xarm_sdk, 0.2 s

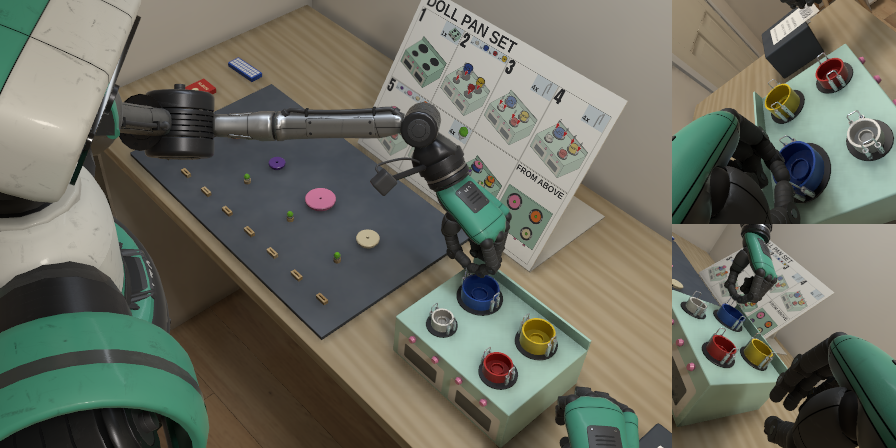R 538 -172 136, 21 46 -86, 36 79 50, 12, tips 15 33 124, 21 60 125, 4 61 125, -12 61 122, -28 63 109. L 553 109 114, 3 -9 -100, -46 88 -9, 0, tips 17 -39 106, 19 -51 108, 6 -44 70, -10 -41 62, -21 -39 56. Base. Camera 99 -584 1029, 24 66 -71, 94 -34 0
right.set_servo_cartesian([537.9, -171.6, 136.4, 149.9, 0.0, 155.6])
right.set_gripper_position(108)
right.move_thumb(14.8, 33.1, 124.2)
right.move_index(21.0, 59.9, 125.4)
right.move_middle(4.0, 60.7, 125.3)
right.move_ring(-12.5, 61.3, 121.8)
right.move_little(-27.6, 62.7, 109.4)
left.set_servo_cartesian([553.0, 109.5, 114.0, -174.8, -1.0, -152.7])
left.set_gripper_position(0)
left.move_thumb(17.2, -38.6, 106.1)
left.move_index(19.2, -51.4, 107.5)
left.move_middle(6.1, -43.5, 70.4)
left.move_ring(-10.0, -40.5, 62.4)
left.move_little(-21.3, -39.2, 56.4)
base.move(0.0, 0.0, 0.0)

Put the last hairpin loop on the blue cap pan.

right.set_servo_cartesian([537.8, -171.5, 136.5, 149.9, 0.0, 155.6])
right.move_thumb(14.6, 32.8, 123.8)
right.move_index(21.0, 59.8, 125.0)
right.move_middle(4.0, 60.8, 125.3)
right.move_ring(-12.5, 61.2, 121.9)
right.move_little(-27.6, 63.2, 109.4)
left.set_servo_cartesian([552.1, 109.9, 113.7, -175.5, -1.0, -152.2])
left.move_thumb(17.3, -40.0, 105.6)
left.move_index(19.5, -49.4, 107.4)
left.move_middle(5.9, -43.4, 70.8)
left.move_ring(-10.2, -40.6, 62.9)
left.move_little(-21.0, -39.2, 56.3)
